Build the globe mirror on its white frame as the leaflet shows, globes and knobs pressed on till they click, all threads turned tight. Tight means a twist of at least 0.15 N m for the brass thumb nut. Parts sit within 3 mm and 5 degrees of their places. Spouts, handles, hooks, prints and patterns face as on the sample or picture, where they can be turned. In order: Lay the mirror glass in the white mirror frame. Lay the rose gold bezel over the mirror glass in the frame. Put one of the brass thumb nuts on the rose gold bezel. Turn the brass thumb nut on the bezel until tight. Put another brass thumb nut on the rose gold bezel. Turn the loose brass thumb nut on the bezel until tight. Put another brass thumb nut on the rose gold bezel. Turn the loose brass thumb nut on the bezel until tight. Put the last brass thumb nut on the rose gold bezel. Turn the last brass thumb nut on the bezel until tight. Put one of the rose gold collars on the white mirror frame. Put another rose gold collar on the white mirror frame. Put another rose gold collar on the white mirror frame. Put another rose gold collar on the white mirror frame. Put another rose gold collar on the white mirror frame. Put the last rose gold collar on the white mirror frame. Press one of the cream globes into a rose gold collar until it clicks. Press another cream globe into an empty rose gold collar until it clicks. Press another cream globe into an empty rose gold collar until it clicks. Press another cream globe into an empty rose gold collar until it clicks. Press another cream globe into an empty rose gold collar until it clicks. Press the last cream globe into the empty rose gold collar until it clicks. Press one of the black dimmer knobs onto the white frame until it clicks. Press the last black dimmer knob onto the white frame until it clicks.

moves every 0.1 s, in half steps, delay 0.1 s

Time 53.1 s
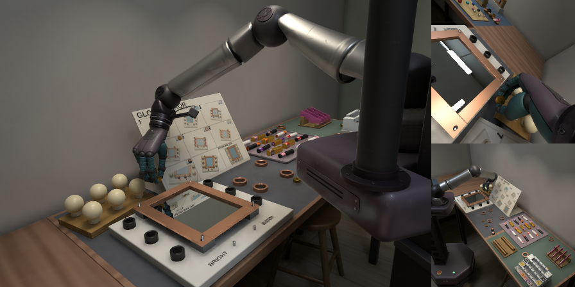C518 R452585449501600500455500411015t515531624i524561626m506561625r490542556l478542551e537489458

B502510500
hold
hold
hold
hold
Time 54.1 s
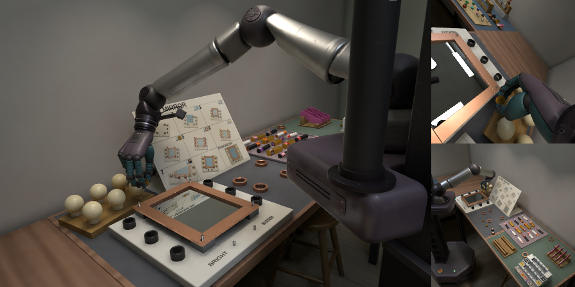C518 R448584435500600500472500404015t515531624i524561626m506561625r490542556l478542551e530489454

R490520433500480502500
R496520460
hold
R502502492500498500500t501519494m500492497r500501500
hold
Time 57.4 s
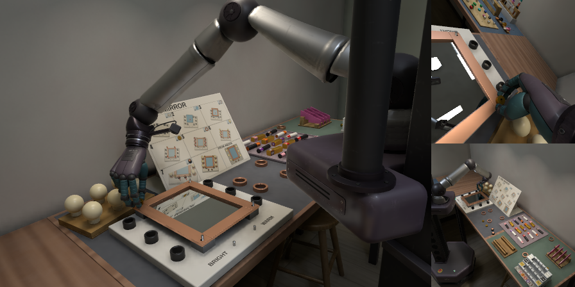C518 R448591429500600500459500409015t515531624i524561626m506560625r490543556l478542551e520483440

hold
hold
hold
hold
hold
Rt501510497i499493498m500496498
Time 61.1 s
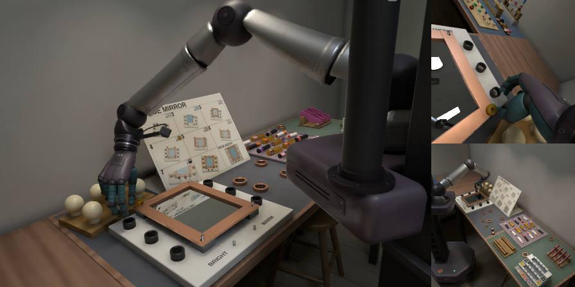C518 R443591424500600500479500402037t511523624i524574625m506574625r490540566l478539560e515488437

R543500503t502496501
R542498482t504498500
R528498464t505500500
R510498453t505503500
R485498455t503505500
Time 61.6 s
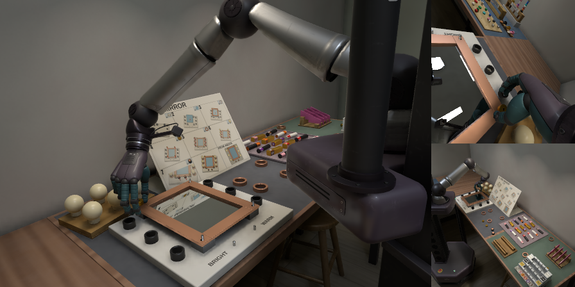C518 R450592422500600500479500402046t516514625i524574625m506574625r490540566l478539560e519483438

R465498466t501507500
R455498491t498507499
R457498516t494506499
R472500536t491502499
R494500548t491497500
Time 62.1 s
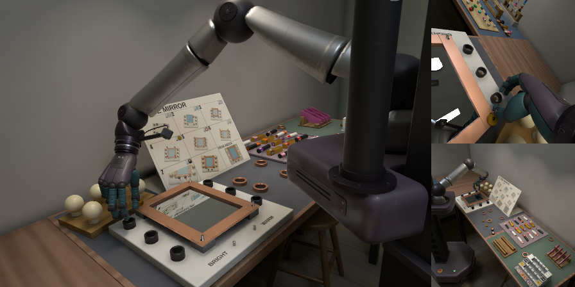C518 R443591419500600500479500402032t517527623i524574625m506574625r490540566l478539560e515487435

R520500544t494493501
R535500532t498491502
R535498525t501492501
R525498523t504495501
R512498518t504498500
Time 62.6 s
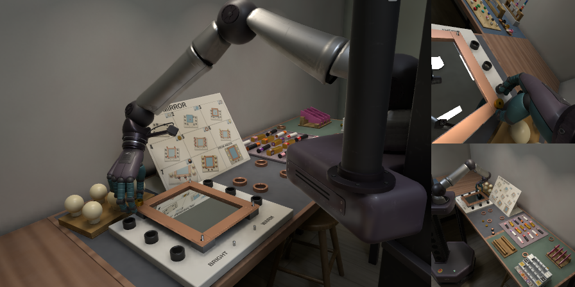C518 R448592428500600500479500402042t513517624i524574625m506574625r490540566l478539560e518486439

Rt503501500
Rt502502500
Rt501502500
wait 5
R499496489
R499496479e491494485
R510496469
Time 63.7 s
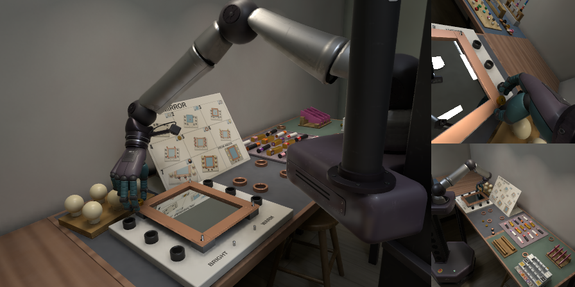C518 R448592428500600500479500402041t515519624i524574625m506574625r490540566l478539560e518486439

R522498464
R521498460
R508498453
R485498455t500505500
R465498466t499506499
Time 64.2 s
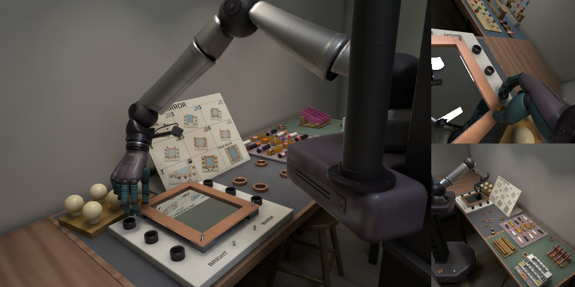C518 R449592420500600500478500402044t519515625i524574625m506574625r490540566l478539560e518483436

R457498491t496507499
R456498518t492505499
R474498539t492501500
R496500547t494497500
R521500540t497495501
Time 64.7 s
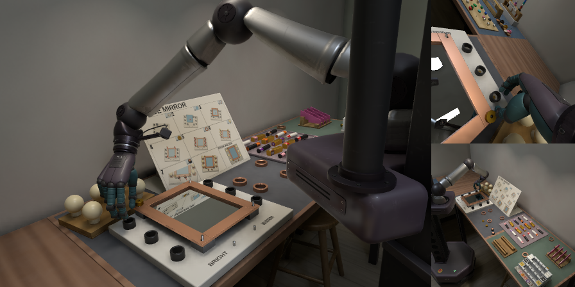C518 R442592422500600500479500402035t512524624i524574625m506574625r490540566l478539560e515488436

R537500526t499495501
R545498503t501496501
R542498482t503497500
R528498464t505500500
R510498453t506503500
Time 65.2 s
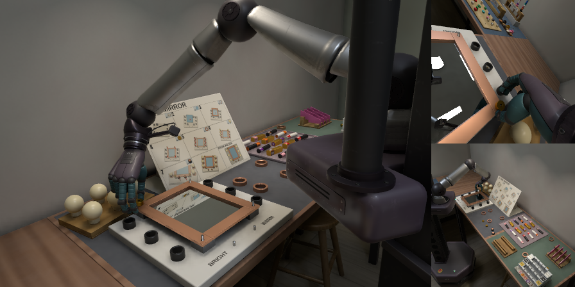C518 R450592424500600500479500402046t512514625i524574625m506574625r490540566l478539560e519484438

R485498455t505506500
R466498464t502508499
R455498491t498509499e471528478
R457498516t493508499e474534487
R472498536t491503500
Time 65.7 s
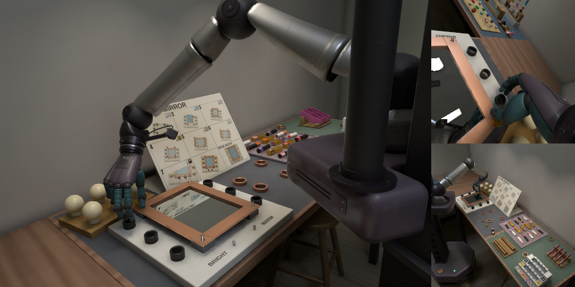C518 R445592418500600500478500402036t522524624i524574625m506574625r490540566l478539560e515486435

R494500548t492497500
R518500542t495493501
R535500532t499491501
R535500525t502491501
R525498525t504494501
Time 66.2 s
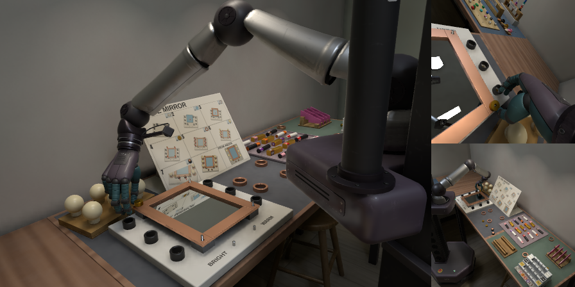C518 R446592426500600500479500402039t509521624i524574625m506574625r490540566l478539560e517486438

R512498519t504497501
Rt503501500
hold
hold
Rt500501500
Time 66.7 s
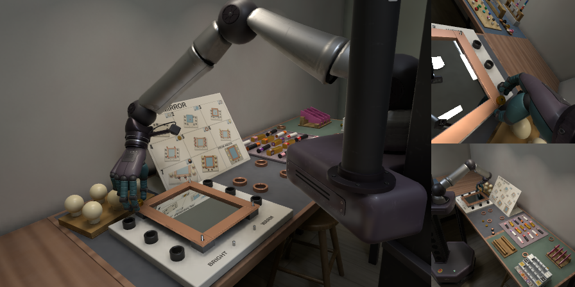C518 R448592429500600500479500402040t515519624i524574625m506574625r490540566l478539560e518487439

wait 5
R501498488
R500496477
R510496468
R520498462
R520498455
R504498452t501503500
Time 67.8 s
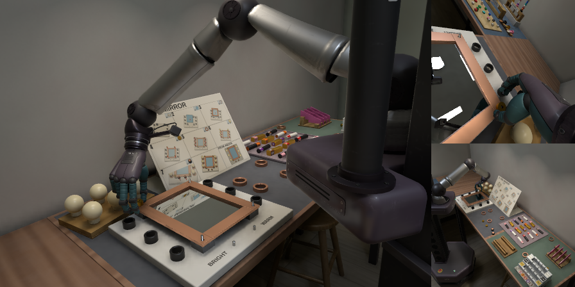C518 R449592423500600500478500402045t514515624i524574625m506574625r490540566l478539560e518484438

R480498456t501506500
R460498469t499507500
R455498497t495508499
R458498526t491504499
R475500549t492500500
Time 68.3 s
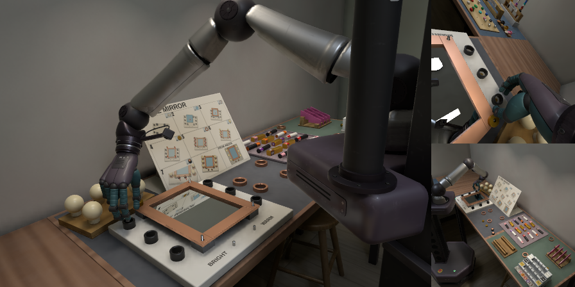C518 R442592420500600500479500402034t515525624i524574625m506574625r490540566l478539560e515487435

R495500559t495497500
R523500549t499496500
R542498536t502496500e519484515
R541496517e516478508
hold
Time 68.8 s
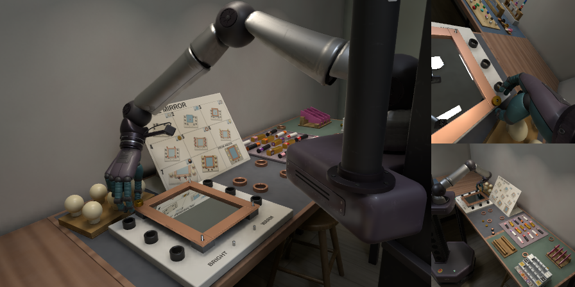C518 R447592428500600500479500402040t514520624i524574625m506574625r490540566l478539560e517487439

R510498501
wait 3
R502498499
hold
hold
Rt501505500i500495500m500495500
R502496499
R502498500i500496500m500495500
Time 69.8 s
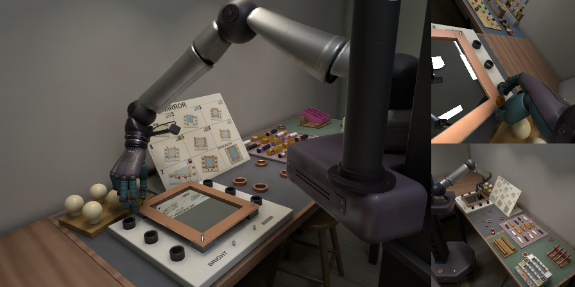C518 R448592429500600500479500402033t515523624i524571625m506571625r490540566l478539560e518486439

R502500500t500503500i500496500m500495500
Rt500503500i500496500m500495500
Ri500496500m500495500
Rt500503500i500495500m500495500
Rt500504500i500495500m500495500
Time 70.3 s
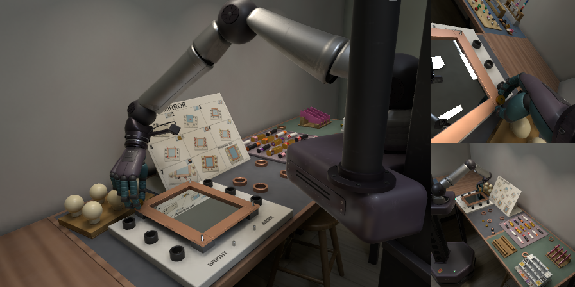C518 R447592429500600500479500402024t515526624i524566625m506564625r490540566l478539560e518486439

Ri500495500m500499500
Rt501504500i499500500
R504500499t501505500
Rt501503499i499497499m500496499l501500499
Rt501509497i499492498m499492497r500500498l501500498
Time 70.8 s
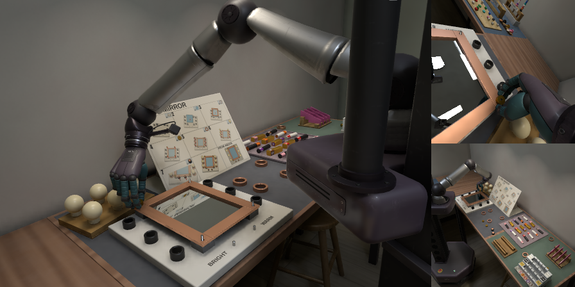C518 R448592429500600500479500402019t514530624i523564626m507563626r490540566l479539560e518486439

Rt502515495i499488497m499489496r500500497l501500497
Rt502517495i499489497r500500497
Rr500500497l501500497
R502500500500506500500t502517495r500500497
R502500500500532500500r500500497l500500498
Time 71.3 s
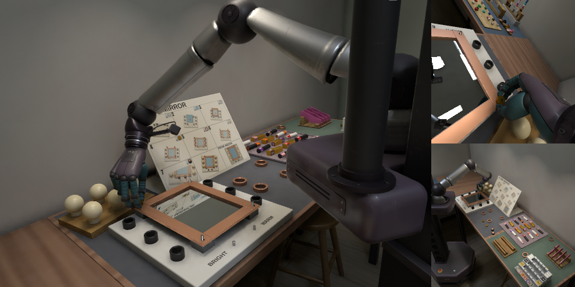C518 R447592429500600500477500403015t514530624i524561625m506560625r491540561l480539555e518486439

R502500500500560500500r500500497l500500498
R504500499500580500500
R504500499502584500500r500501498l500501498
R504500499502584500500
R502500499500582500500
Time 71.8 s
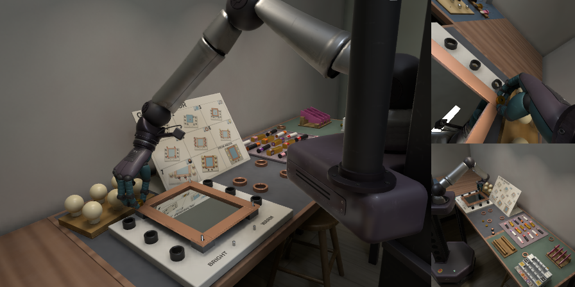C518 R447592429500600500434500425015t513531624i524561625m506560625r491540558l479540553e524477440

R502500499500578500500t504517495r499501499l500501499
R502500499500576500500
R502500499500574500500
R502500499500574500500r500501499l500501499
R504500499500574500500
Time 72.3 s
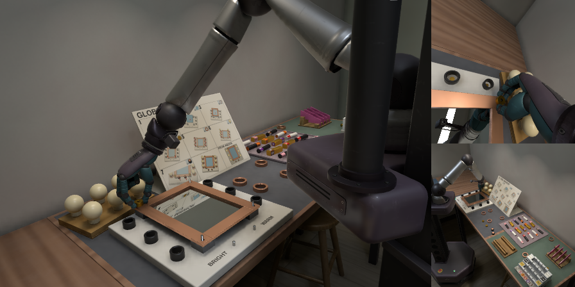C518 R447592429500600500404500470015t513530624i524561625m506560625r490542557l478541552e528471438

R502500499502576500500
R502500499502580500500e500500500
R502500499502584500500
R502500499500586500500
R502500499500588500500t505518495m500493497r500501499
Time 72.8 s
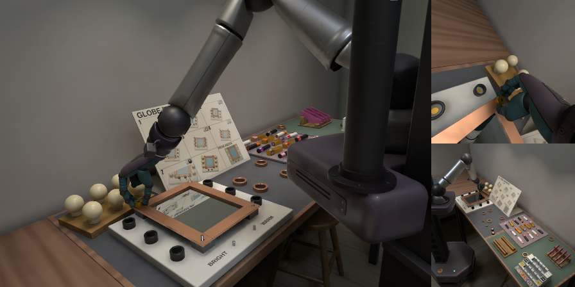C518 R448592429500600500404500527015t513530624i524561625m506560625r490542556l478542551e528470437

R502500499500588500500
R502500499502588500500
R500500498502586500500
R501500496502578500500
R501500496500554500500
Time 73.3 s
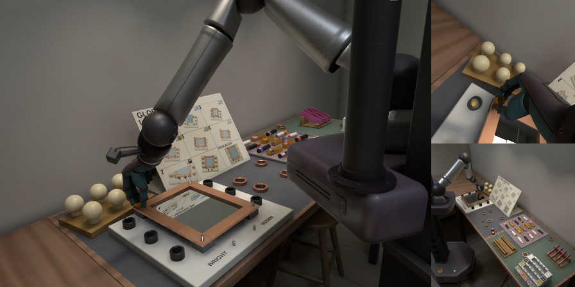C518 R448592429500600500437500578015t514530624i525561625m506560625r490543556l478542551e521472429

R500500498500530500500
hold
hold
hold
R500500498500502500500
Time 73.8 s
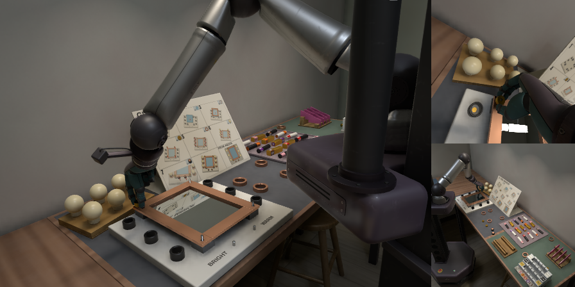C518 R448592429500600500448500585015t514531624i525561625m506560625r490543556l478542551e519473428

R500500498502518500500
R500500498502536500500
R500500498500550500500
R500500498500558500500t505518494i497490496
R500500498500560500500
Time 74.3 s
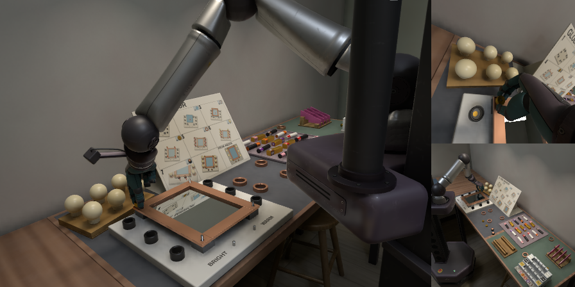C518 R448592429500600500474500597015t514530624i524561625m506560625r490543556l478542551e516476426

R500500498500558500500
R500500498500542500500
hold
hold
hold
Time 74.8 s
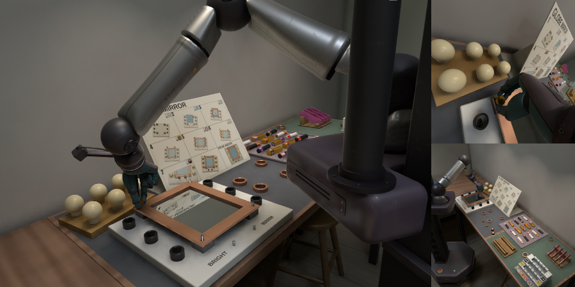C518 R448592429501600500497500600015t514530624i523561625m506560625r490543556l478542551e512480424

hold
R502498500t502509498i499495499m500497499
R500496500t501500500i500499500m500499500
Rt500498500i500502500m500502500
R500498498502496500500t500496500i500504500m500504500
R500498498501468502500t501492500i500510500m500512500r500499502l500499501
R502498499500436502500t501492500m500512500r500498506l501497503
R504498499500414500500t501496500m500508500r500499504l500499504
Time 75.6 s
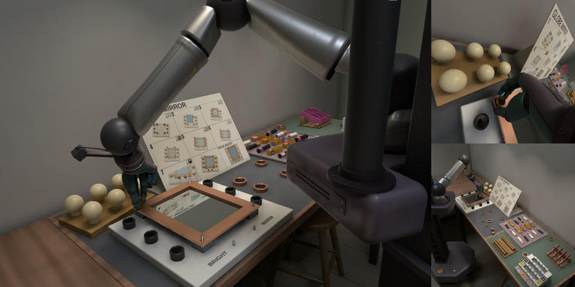C518 R447592429500600500488500599030t514523624i524569626m506568625r490542557l478541552e514478425

R504496499500404500500t501500500l500499503
R503498497500402500500m501499500r500499505l500501504
R503498497500402500500
R503498497500400500500m500499500r500499505
R505498497500398502500l500500501
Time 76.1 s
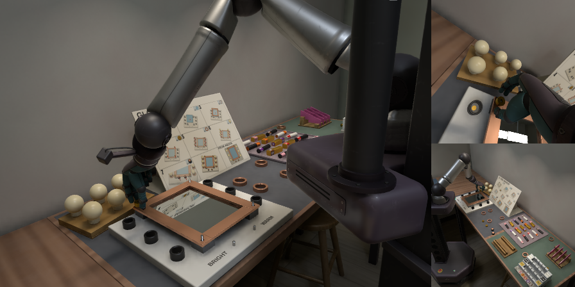C518 R447592429501600500428500569036t515522624i524572626m507572625r490540565l478541557e523471432

R504498499498394501500
R504498499498392500500l501498502
R504498501500394500500
R502498500500398502500l500499501
R502498500500402502500
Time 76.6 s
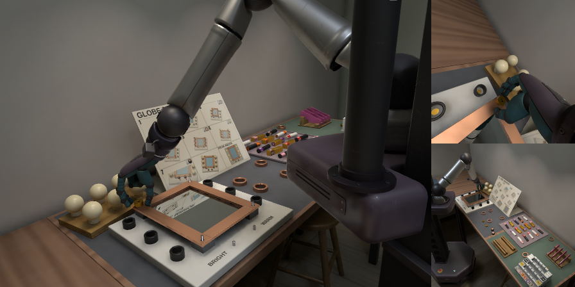C518 R447592428500600501400500494036t515522624i524572626m506572625r490540566l479539560e528470437

R502498500498406501500e483520502
R504498499498408500500
R504498499498408500500
R504498499500406500500
R504498499500402500500
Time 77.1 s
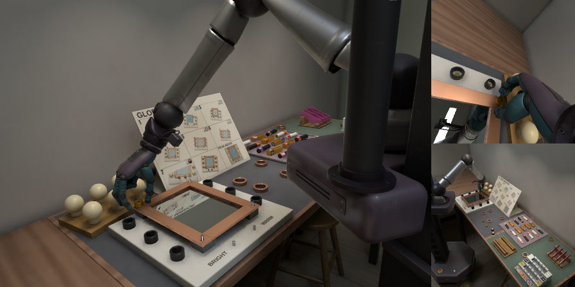C518 R447592428500600500426500433036t515522624i524572626m506572625r490540566l478539560e524475438

R504498499500398500500
R504498499500400500500
R504498499499428498500e463552493
R502498499499460498500
hold
